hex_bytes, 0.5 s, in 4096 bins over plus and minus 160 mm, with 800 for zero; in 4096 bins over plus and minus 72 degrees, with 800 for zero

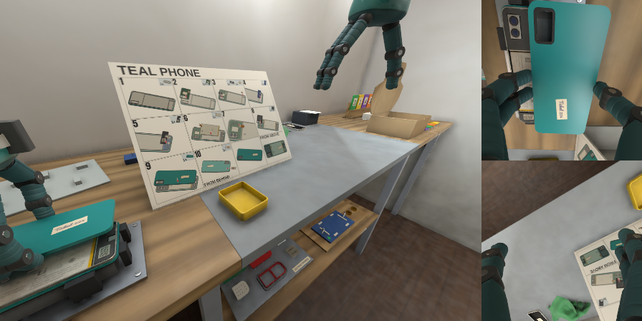R 226 -6 344, 0 100 0, -99 0 -13, 126, tips 0 -75 146, 12 74 147, -12 74 147. L -255 164 137, 0 100 1, -55 -1 84, 70, tips 0 46 145, 12 -40 147, -12 -41 146. Base. Camera 225, 0 43 90, 100 0 0

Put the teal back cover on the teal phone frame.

800800800800800800000800800800800800800800800800800762807800800800913800800800800800800800800800800800800
